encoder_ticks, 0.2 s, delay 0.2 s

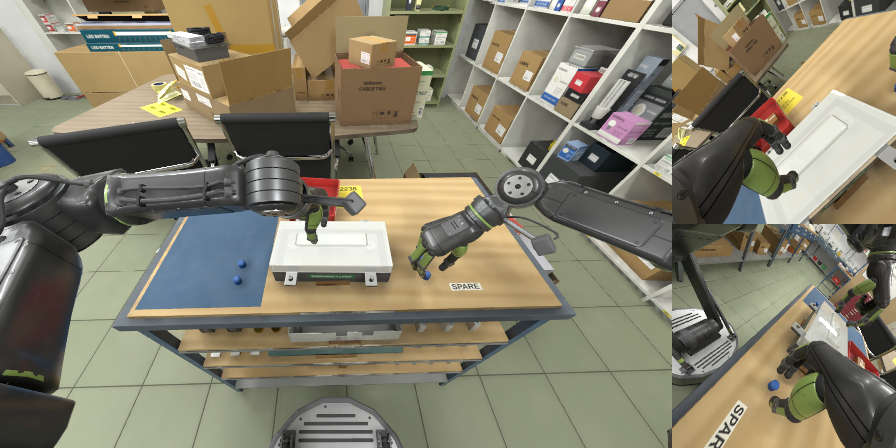R joints 84 64 -90 106 119 -67 -66, 399 -217 50, 0 0 -100, -16 99 0, 35, tips 15 22 125, 23 71 126, 6 72 126, -10 40 66, -21 39 60. L joints 89 32 -83 121 56 -87 76, 448 37 121, 2 0 -100, -98 22 -2, 34, tips 16 -23 124, 23 -72 125, 7 -72 125, -10 -40 65, -22 -39 59. Torso joints 379. Base. Head 0 46. Camera 103 -4 499, 69 0 -72, 0 -100 0
3006,2776,1024,3250,3406,1284,1303,35,15,22,125,23,71,126,6,72,126,-10,40,66,-21,39,60,3062,2409,1101,3424,2681,1063,2913,34,16,-23,124,23,-72,125,7,-72,125,-10,-40,65,-22,-39,59,379,0,0,2048,2047,2572

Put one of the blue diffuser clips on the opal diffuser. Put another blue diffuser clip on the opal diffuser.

3007,2777,1025,3249,3408,1281,1303,35,15,22,124,23,72,125,6,72,125,-10,41,67,-21,39,60,3053,2683,1108,3424,2946,1360,2298,35,15,-22,124,24,-71,125,7,-72,126,-10,-40,66,-21,-39,60,377,0,0,2048,2047,2572
